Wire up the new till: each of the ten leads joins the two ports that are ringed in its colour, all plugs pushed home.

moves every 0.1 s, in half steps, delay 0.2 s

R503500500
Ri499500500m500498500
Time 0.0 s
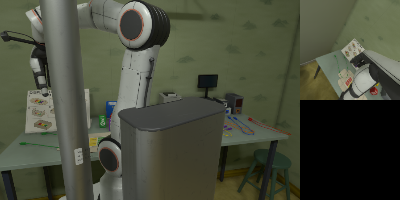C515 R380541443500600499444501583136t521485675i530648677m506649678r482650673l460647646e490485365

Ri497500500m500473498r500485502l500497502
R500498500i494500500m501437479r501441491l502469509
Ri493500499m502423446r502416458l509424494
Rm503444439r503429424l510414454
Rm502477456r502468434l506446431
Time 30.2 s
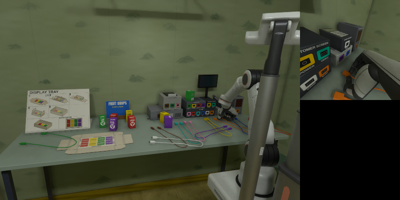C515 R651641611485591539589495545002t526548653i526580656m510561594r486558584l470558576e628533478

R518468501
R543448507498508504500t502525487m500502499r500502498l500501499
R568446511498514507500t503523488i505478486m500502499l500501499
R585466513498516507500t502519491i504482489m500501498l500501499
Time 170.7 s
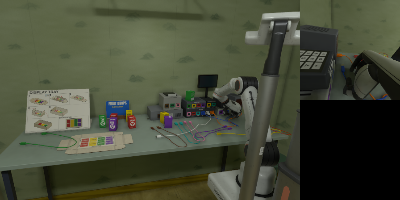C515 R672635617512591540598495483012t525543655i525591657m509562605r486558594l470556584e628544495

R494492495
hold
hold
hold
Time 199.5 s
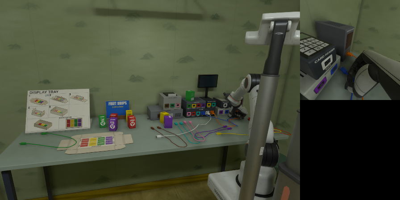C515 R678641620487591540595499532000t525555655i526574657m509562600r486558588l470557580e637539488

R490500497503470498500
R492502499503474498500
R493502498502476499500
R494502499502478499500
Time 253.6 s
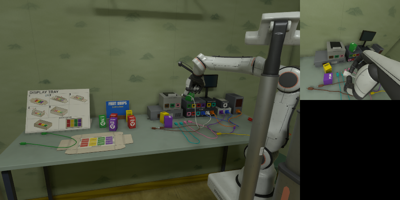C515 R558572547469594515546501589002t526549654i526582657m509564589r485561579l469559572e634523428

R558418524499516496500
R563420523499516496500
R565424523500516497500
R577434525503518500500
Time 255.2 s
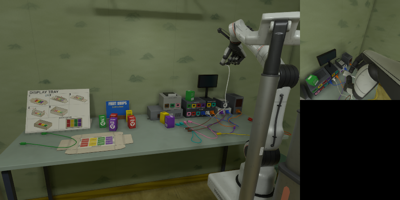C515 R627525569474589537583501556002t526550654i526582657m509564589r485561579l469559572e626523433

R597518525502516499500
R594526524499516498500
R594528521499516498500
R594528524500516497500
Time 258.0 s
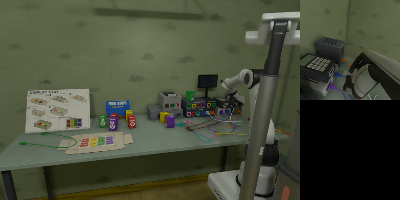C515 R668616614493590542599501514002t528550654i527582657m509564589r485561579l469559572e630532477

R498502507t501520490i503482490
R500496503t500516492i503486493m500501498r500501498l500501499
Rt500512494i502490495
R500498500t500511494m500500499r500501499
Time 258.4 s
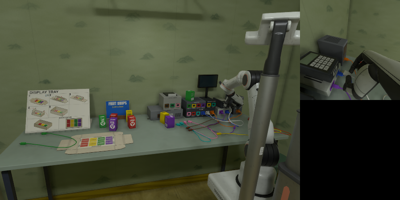C515 R667619617493590543599501514003t528549654i526582657m509565588r485561579l469559572e630534481

Rm500499501l501499501
hold
Rt500511495m500499502r500500501
hold
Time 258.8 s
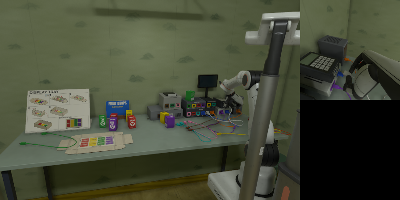C515 R667619617493590543599501514003t528549654i526582657m509565587r486562578l468560571e630534481

hold
R499496496
hold
hold
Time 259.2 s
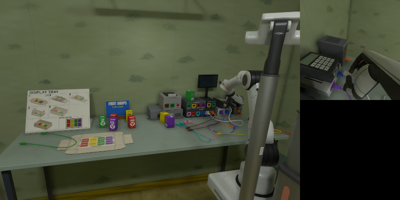C515 R667618617493590543599501514002t527549654i526582657m509564589r486562579l468559572e630534481

hold
R499498508499490498500
R497498520496482498500
R497500522497488500500
R496500518500496500500
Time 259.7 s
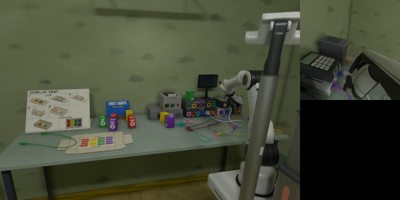C515 R666618618492590542599501517002t527549654i526582657m509564589r486562579l469559572e630534481

R495498514
R497494510
R497498510
R499500508
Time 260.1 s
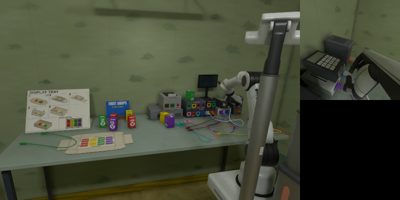C515 R665619622490591540597501522002t527549654i526582657m509564589r486562579l469559572e630536484

R499498506
Rt500513494i502489495
R498498501t501515493i502486493
R498498501500502500500t502518491i503484491
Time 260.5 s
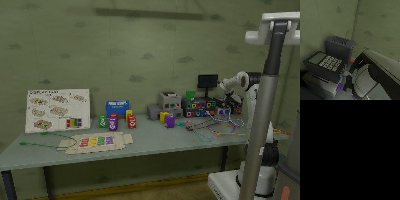C515 R665619624490591540597501522002t526549654i526582657m509564589r486562579l469559572e630537486

R498498501t503520490i504481490
Rt503522488i504479488
R498498501t503525487i504476486
Rt503524487i502476485
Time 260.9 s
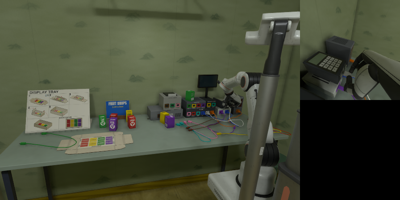C515 R665618624490591540598501521002t526550654i525582657m509564589r486562579l469559572e630538486

hold
hold
hold
hold
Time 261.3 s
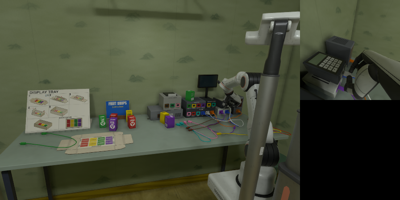C515 R665618625490591541598501521002t525550654i525583657m509564589r486562579l469559572e630538486

hold
R496500505
R494500509
R494500509500502500500
R494500512
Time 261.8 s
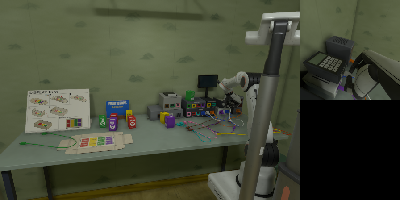C515 R665619625490591540598501521002t525550654i525583657m509564589r486562579l469559572e630538487

R494500512502502499500
R494498512502502499500
R493498510500502500500
R494498512500502500500
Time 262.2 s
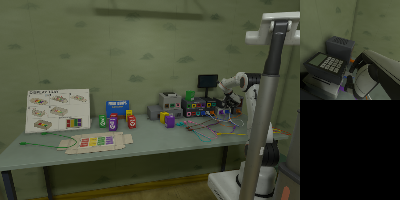C515 R665619626491591541598501519002t524550654i525583657m509564589r486562579l469559572e630539488

hold
hold
R495500504
hold
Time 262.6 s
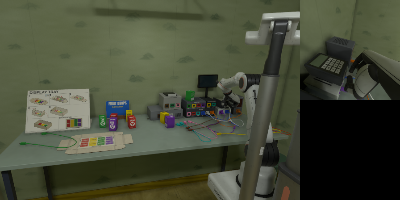C515 R665618627492591542598501518002t524550654i525583657m509564589r486562579l469559572e630540489

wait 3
R495498504498504504500
R496498505498508507500t506524487
R496498505499502498500
R495498506502496489500
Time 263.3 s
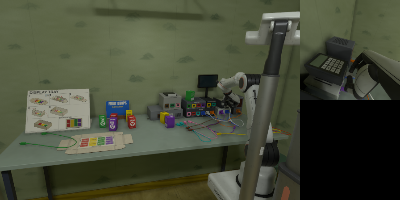C515 R665618627491591541599502516002t524550654i525583657m509564589r486562579l469559572e630540490

R494500505501494492500
R494502505
R495502506499502506500
R495502506498506511500
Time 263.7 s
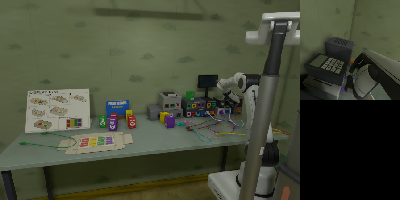C515 R665619627494591541599499517001t524551653i525583657m509564589r486562579l469559572e629540490

R495500506498502504500
R493498508499496496500
R493498508501494494500
hold
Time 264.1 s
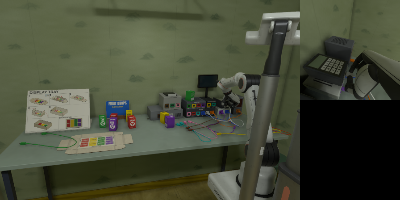C515 R665619628491591541599503514001t523551653i525583657m509564589r486562579l469559572e630541491

Rt508523488
hold
R493498508500500500500
R493496508500506503500
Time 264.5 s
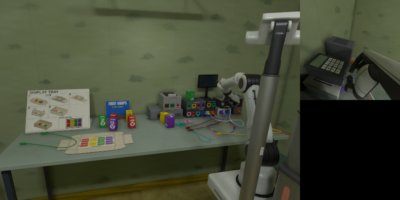C515 R665619628492591541599501516001t524551653i525583657m509564589r486562579l469559572e630540490

R490494507499512506500
R492494509500506497500t504522489i506475484
R492494509500498490500
R492496509501494492500
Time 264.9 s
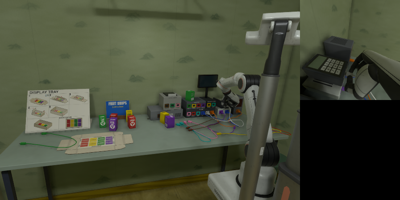C515 R664619627492591542599503511001t524551653i525583657m509564589r486562579l469559572e629541491

R492500509
R492500509499502506500
R492500509498506511500
R492500509498502504500
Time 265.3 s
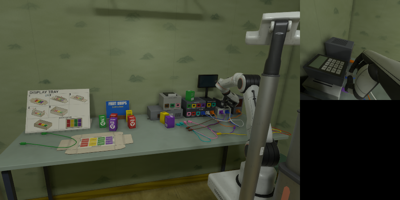C515 R664618628496591542599499512001t523551653i525583657m509564589r486562579l469559572e629541491

R492498506499494496500
R494498505501494494500
hold
hold
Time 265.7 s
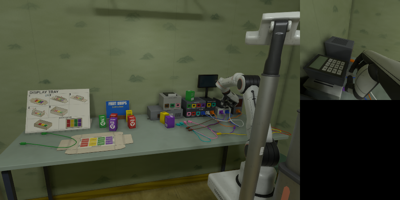C515 R664618628494591541599501511001t523551653i525583657m509564589r486562579l469559572e629542492

R494498502
R495498496
R496498495
R496498495500498500500
R494498499
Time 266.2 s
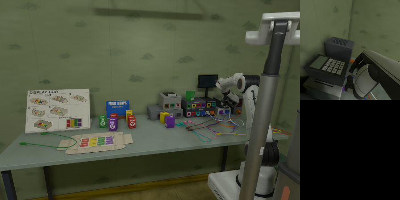C515 R664618628494591542599501512001t524551653i525583658m509564589r486562579l469559572e629541491

R495496504
R493496510
R491498514
R491498514
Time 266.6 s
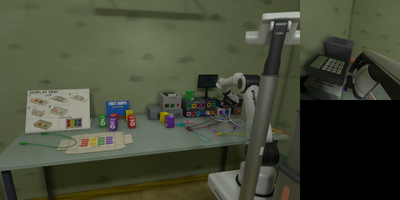C515 R664618628494591542599501512001t524551653i525583657m509564589r486562579l469559572e629541491

hold
hold
R493496510499498498500t503511495i503486493
R492494509t501500500i500499500
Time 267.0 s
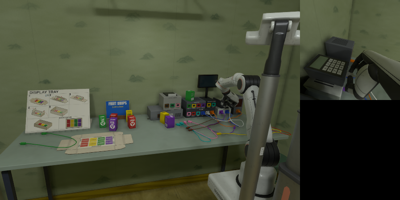C515 R664618629494591542599501511001t522551653i525583657m509564589r486562579l469559572e629542492

R492494509500496497500t500499500i500501500
Rt501498500i500501500
R496496501t500497500i500501499
R496490498t500496500i500501499
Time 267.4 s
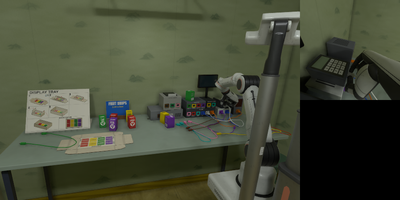C515 R663618630494591541599500513003t522550653i525586658m509564589r486562579l469559572e629542493

R498480497t501496501i500504499m500499506r500498505l501498505
R500470493i500503498m500499508l500498504
R503464478m500499508r500497509l501497508
R507462462499498498500t501499501i500500499m500500509r500500506l501499505
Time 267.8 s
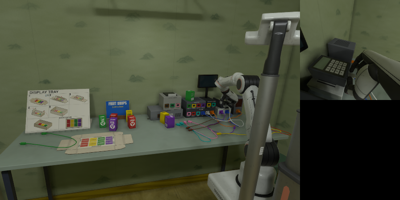C515 R663615630494591541599500513009t523546653i525589657m509563592r486560582l469558574e629542492

R509468456499496498500t501499501i500499500m500500508r500501505l501500505
R512476456500494500500m500500503r500500503l501500502
R509488468m500500503l500500502
R504494482r500499502l500500502
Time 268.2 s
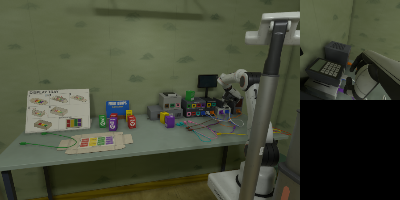C515 R664608623494591541599499515010t524544654i525590656m509562603r486560589l469557581e629537485

R500498493r500499502l500500502
hold
Rr500499502l501499501
R500498497l501499501
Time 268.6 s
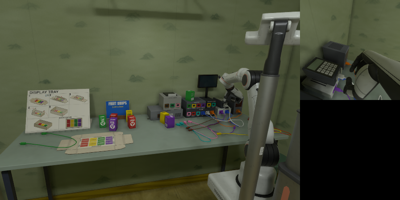C515 R665607619494591541599500516010t524544655i525590656m509562605r486558592l469556583e629534481

R499498496500498500500t500503500i500497500r500499501
R492500493500490500500t500505500i500495500
R484504489500482500500t500500499i500499500
R478506484500474500500t501506497i501494497m500500499r500500498l500501498
R471508479500468500500t500499500i500498500m500500501r499500500l501500500
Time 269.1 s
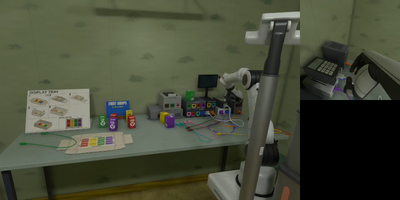C515 R665608619492591541598500519007t524547655i525587657m509562605r486557594l470555585e629533480

R467506477500466500500t501502500i501496499m499500500l501500500
R466504478501464502500t501509497i502490496m500500497r500501497l500500498
R464502479500462503500t500501500i500499500m500500501r500500501l500500501
R465500477498464501500t499498502i499503502l500500501
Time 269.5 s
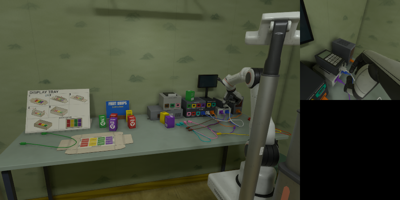C515 R658610615484591538591499541003t525548654i525584656m509562605r485557593l470555584e629530472

R465498477500464500500
R465496477501464502500
R463498478500464503500
R463498478500464503500
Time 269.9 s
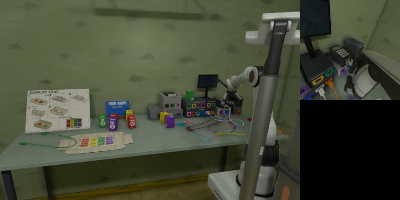C515 R650610610474591531577500564002t525549654i526584656m509562606r486557594l469555585e630527466

R464498479501462502500
R463500478501462502500
R461504479498464501500
R461512479498464501500
